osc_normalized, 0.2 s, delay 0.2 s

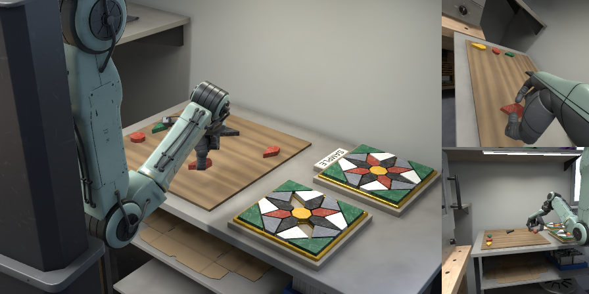R 499 24 78, 0 1 -100, 87 50 0, 15, tips 22 32 130, 24 78 131, 8 53 76, -13 51 67. Base. Camera -633 -633 821, 78 41 -47, 47 -88 1

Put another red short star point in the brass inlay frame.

[0.011, -0.123, 0.000, -0.001, -0.005, -0.238, 1.00, 0.000, 0.000, 0.000, 0.000, 0.000, 0.000, 0.000, 0.000, 0.000, 0.000, 0.000, 0.000, 0.000, 0.000, 0.000]
